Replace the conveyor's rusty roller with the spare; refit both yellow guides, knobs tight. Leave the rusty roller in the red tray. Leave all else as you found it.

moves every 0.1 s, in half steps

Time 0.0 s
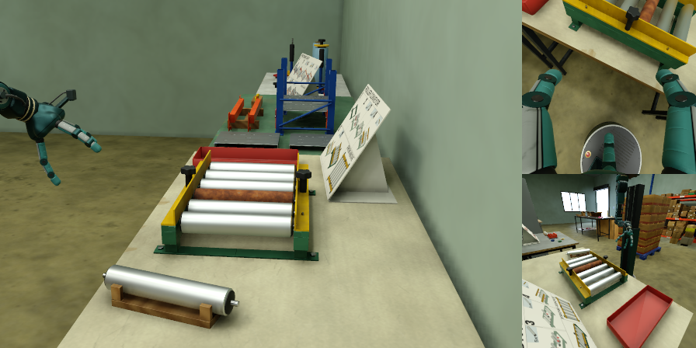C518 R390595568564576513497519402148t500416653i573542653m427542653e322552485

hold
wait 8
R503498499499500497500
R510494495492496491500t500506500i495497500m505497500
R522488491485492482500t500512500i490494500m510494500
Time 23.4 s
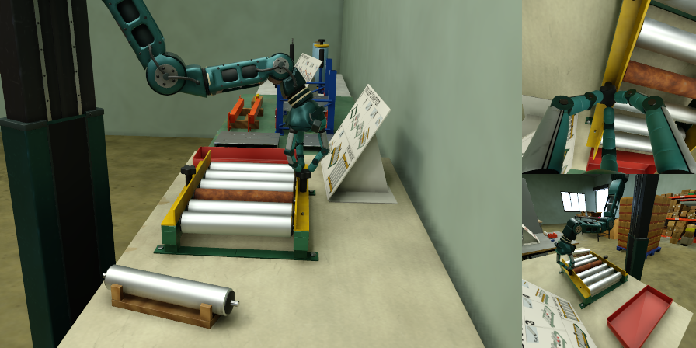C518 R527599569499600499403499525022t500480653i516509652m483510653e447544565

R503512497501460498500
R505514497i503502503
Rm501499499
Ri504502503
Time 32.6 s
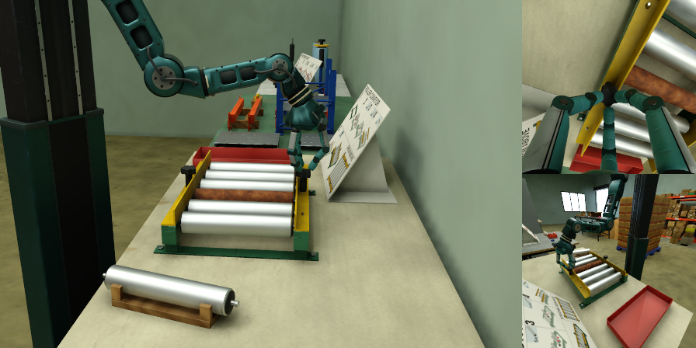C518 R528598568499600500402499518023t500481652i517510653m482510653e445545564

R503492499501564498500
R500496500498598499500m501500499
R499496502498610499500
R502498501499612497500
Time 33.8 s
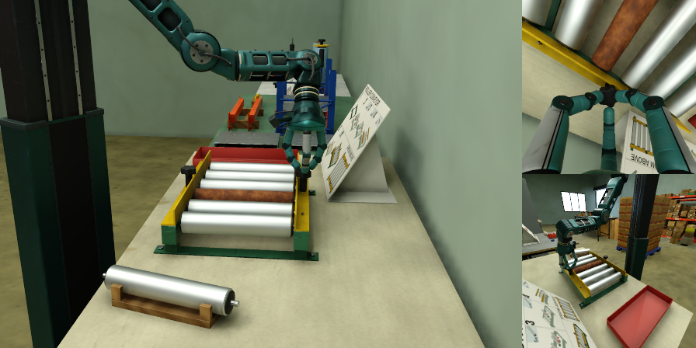C518 R528599568500600500491500600023t500481652i517510652m483510652e465531572

R500510500500388500500
R500510500500388500500
R499510497500386500500t500499500
R499510497502386501500m501500500
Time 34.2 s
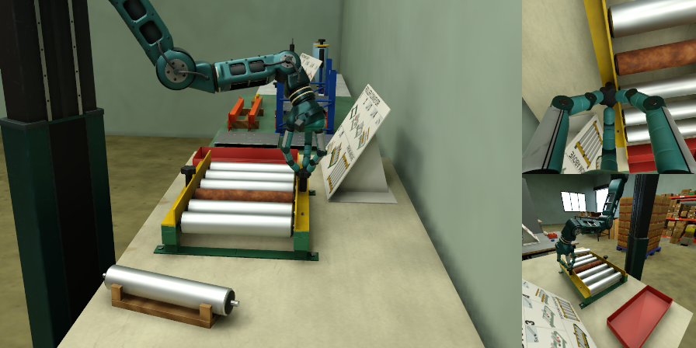C518 R528599568499600500421500562023t500481652i517510652m483510652e451541568

R501510498502386501500
R501504498501410498500t500499501
R501492498499454496500i499499500
R503488499501510498500
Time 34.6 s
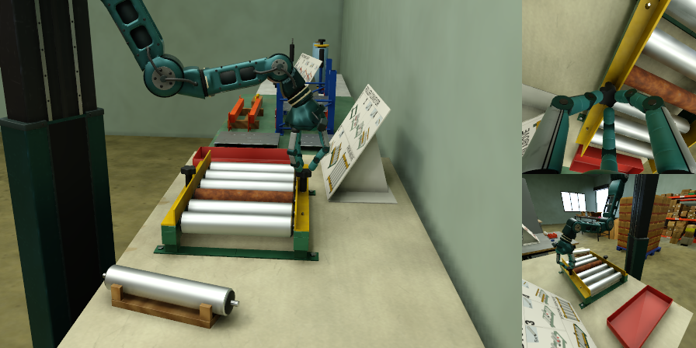C518 R528598568500600500402500518023t500480653i517510652m483510653e445545564

R503490499500564500500
R500496500500598500500
R500498500499610497500t500501500i501500500
R502498501499612497500
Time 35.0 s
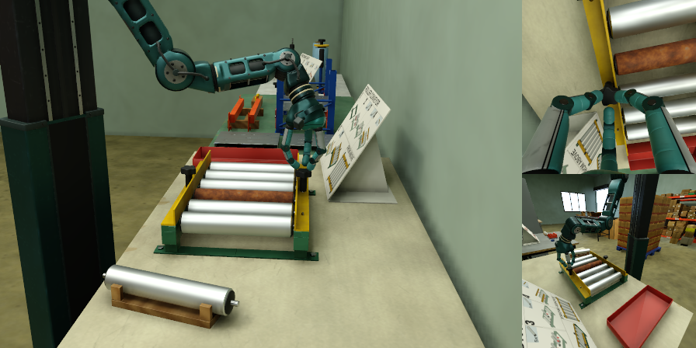C518 R528598568500600500436500577022t500480653i516509652m483510652e450542567

R504498501498610499500
R502500501499610502500
R502500501499612502500
R500504500500586500500
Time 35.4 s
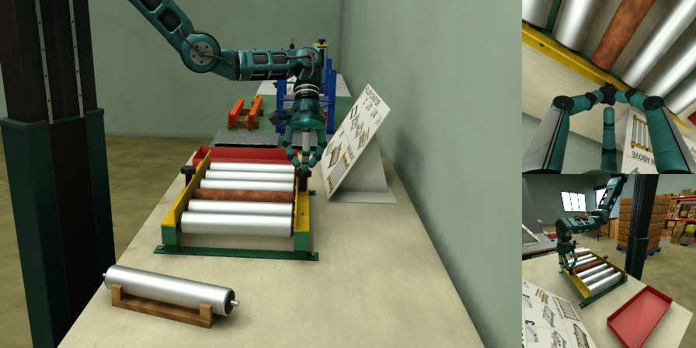C518 R528598568500600500511500599022t500481653i517510652m483510652e464532571

R500514500498542499500
R498518499499488502500
R500512500502434501500
R500512500502400501500
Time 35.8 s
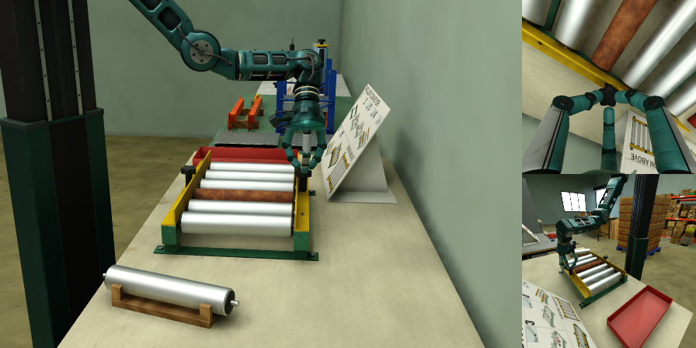C518 R528599568500600501491499600022t500480653i516509651m483510652e465531572

R501510498500388500500
R501512498500386500500i501500502
R501512498501386498500t500500499
R499512497501386498500
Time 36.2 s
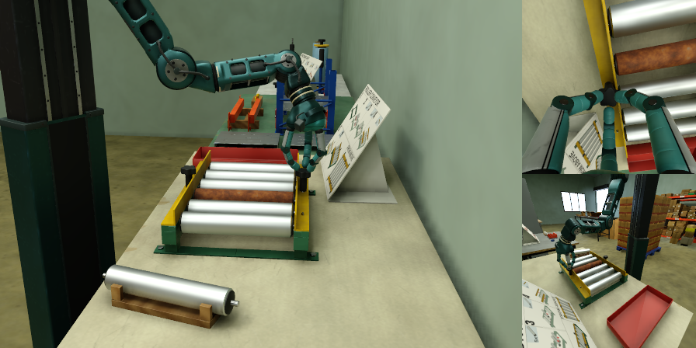C518 R528599568499600500421499562022t500480652i516509652m483510652e451541568

R501512498501386498500
R503510497501410496500
R505510497501454496500t500501500i502501502
hold
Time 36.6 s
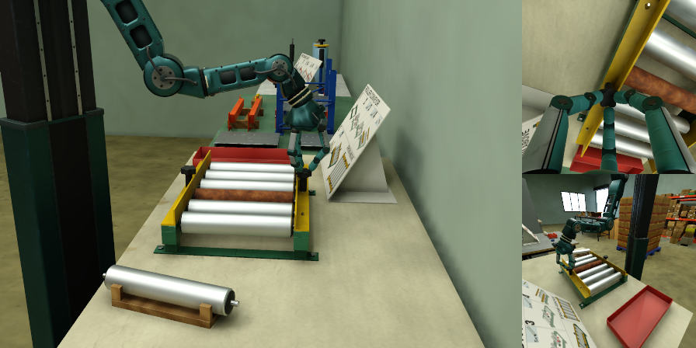C518 R527599568499600500401499516021t500481652i515509651m483510652e445545564

R504510501501496498500i503502503
hold
Ri503502503
R503506499i503502503
R503496499
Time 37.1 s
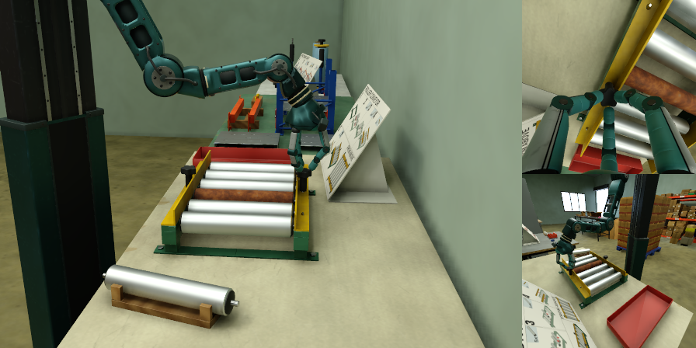C518 R528599568500600500401500516021t500481652i516509652m483510652e445545564

R503490499500524500500i504502502
R500492500500566500500
R499496502501598498500i500500499
R500498500499610497500i498499498
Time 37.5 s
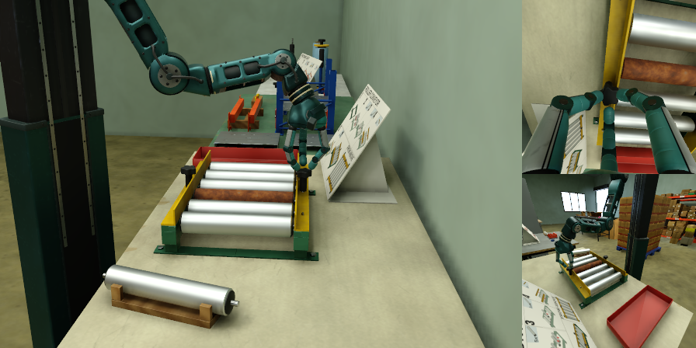C518 R528598568499600501416499554024t500481652i519511654m483510652e448543566

R502498501498610499500
R504500501498610499500
R504500501500612500500
R502498501500612500500
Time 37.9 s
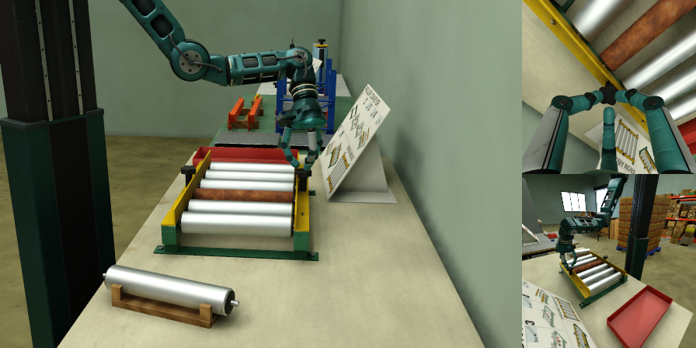C518 R528598568500600500482500598022t500481652i517510653m483510652e460535571

R501504498499586502500
R499514497499542502500
R498518499500488500500
R499512502500434500500
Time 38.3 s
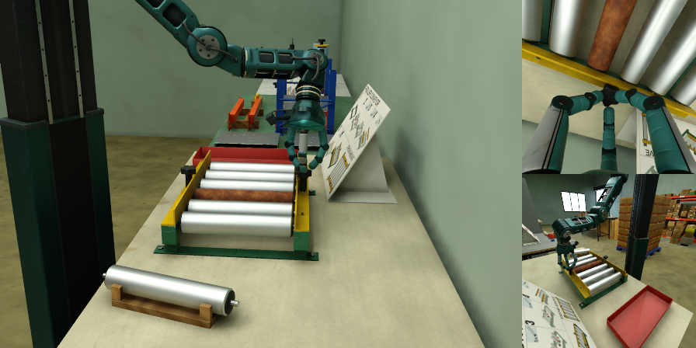C518 R528599568500600500516500599022t500481652i517510652m484509652e467529572

R498512499500400500500i500500501
R499510497500388500500
R499510496500386500500
R499510496500386500500i502501502
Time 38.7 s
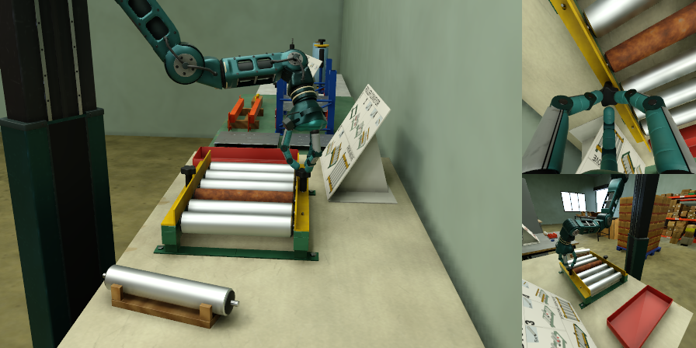C518 R528599569499600501444499583021t500481652i516509651m484509652e454539569

R501510496499386497500
R501510496501386498500
R501504496501410496500t500500501i502501503
R503494497501454496500
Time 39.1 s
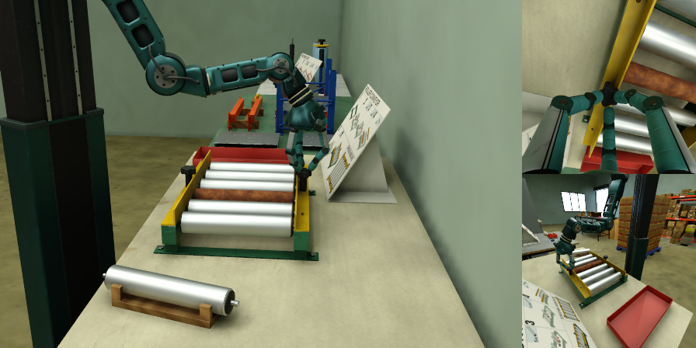C518 R527599569499600500402499522021t500481652i515509652m484509652e446544564

R503490497499510497500
R503492499499564497500i502501501
R501494503501598498500i500500499
R501498503501610498500
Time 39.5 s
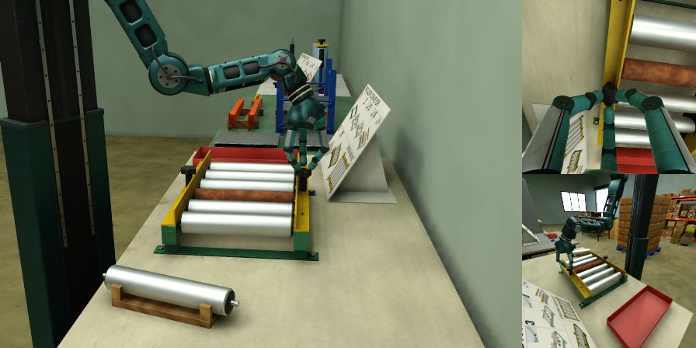C518 R528598568500600500416499554022t500481653i517510654m484509652e448543566

R502498501498612499500
R502498501498610499500
R503500499500610500500
R502500501499610502500
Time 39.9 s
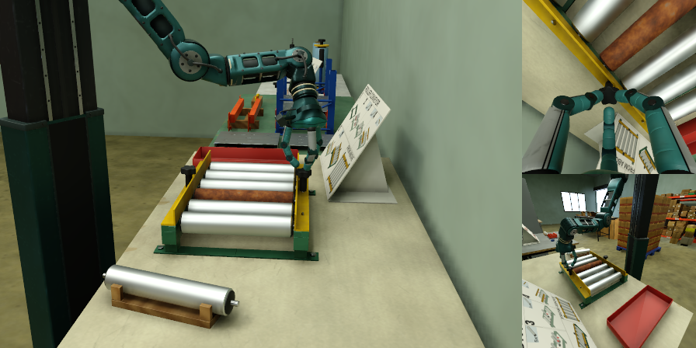C518 R528598568500600500482500598022t500481653i517510653m484509652e460535571

R500504500499588502500
R500514500500544500500
R500518500500486500500
R500512500500432500500
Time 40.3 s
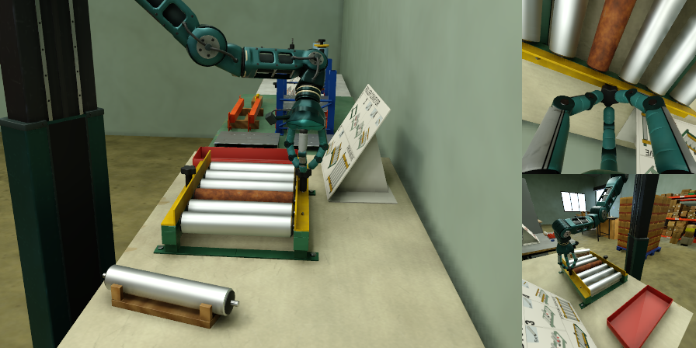C518 R528599568500600500515500599022t500481653i517510652m484509652e467529572

R498512499500400500500
R499512497500388500500m499501501
R499512496500386500500i500500501
R499512496500386500500t500500499m498501501
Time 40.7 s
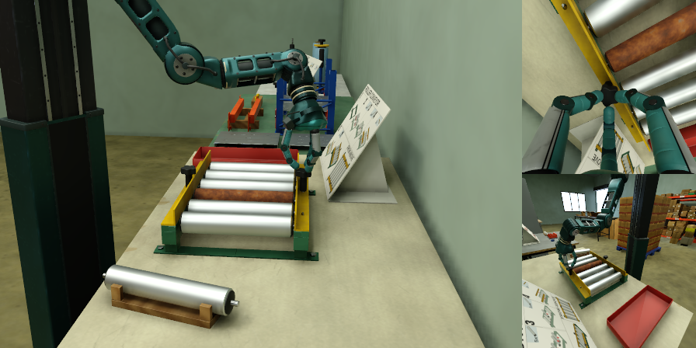C518 R528599569499600501443499582021t500481653i517510652m485509652e454539569

R501512496499386497500
R501512496499386497500
R503506497499412497500m497502502
R503494497501454496500
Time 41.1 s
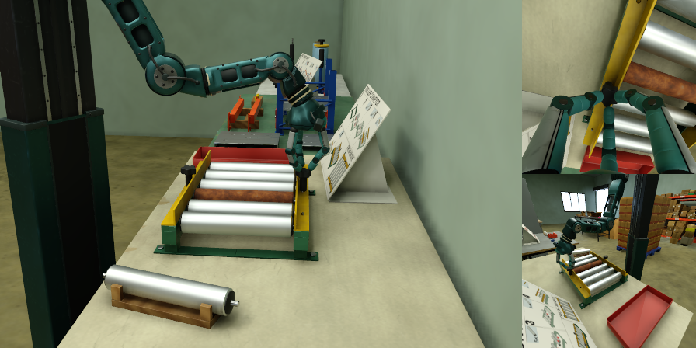C518 R527599569499600499402499522021t500481652i516509652m484509652e446544564

R503490497501510498500
R501492498501564498500
R499496502498598499500m501500499
R499498502498610499500
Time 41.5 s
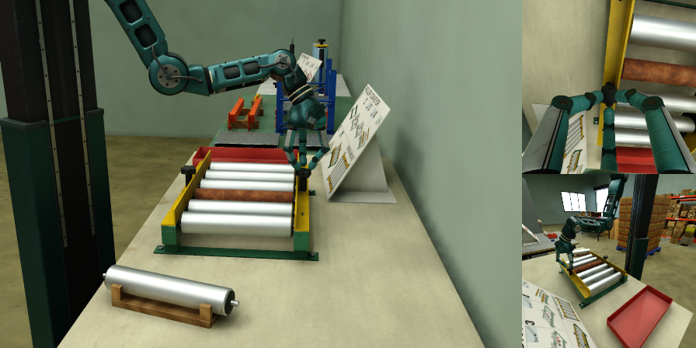C518 R528598568499600500411499546023t500481652i517510653m482511654e448543566

R504498501498610499500m501499499
R504498501498610499500
R504498501500610500500
R502500501500612500500
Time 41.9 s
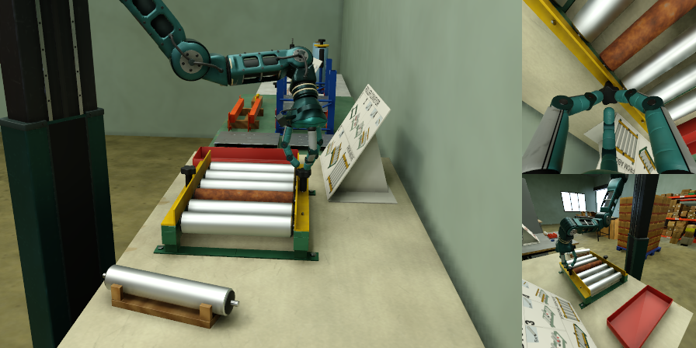C518 R528597568500600500482500598022t500481652i517510653m483510652e460535571

R501504498500588500500
R499514497497544501500
R498518499499486502500
R500512500500432500500
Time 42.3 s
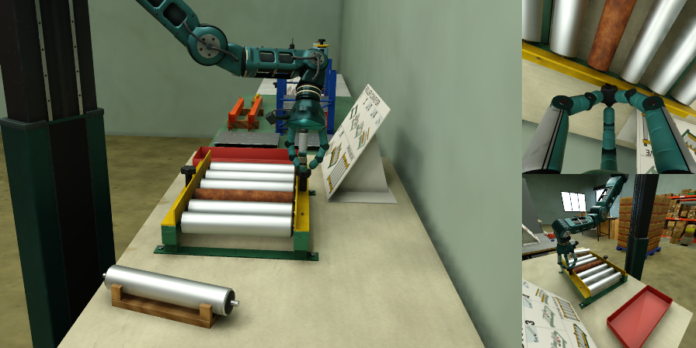C518 R528599568500600500516500599022t500481652i516509652m484510652e468529572

R498512499500400500500
R499512497500388500500
R499512497500386500500
R499512497500386500500m499501501
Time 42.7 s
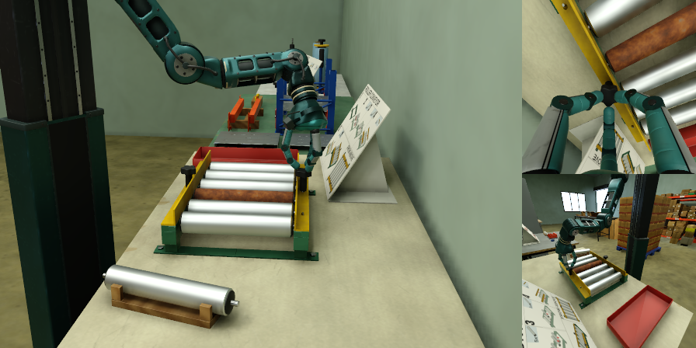C518 R528599569499600501444499583021t500481652i516509652m484509652e454539569

R499512496499386497500i501501501
R499512496499386497500
R502512494499410497500
R504512495499454497500
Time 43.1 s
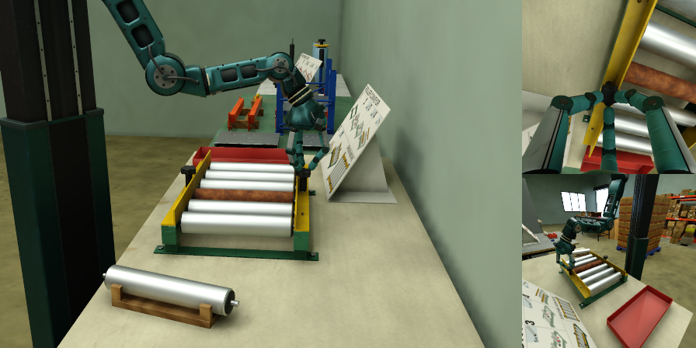C518 R528599569499600500402499521021t500481652i516509652m484509652e446544564

Rm498501502
R501512496i502501502
hold
R501506496
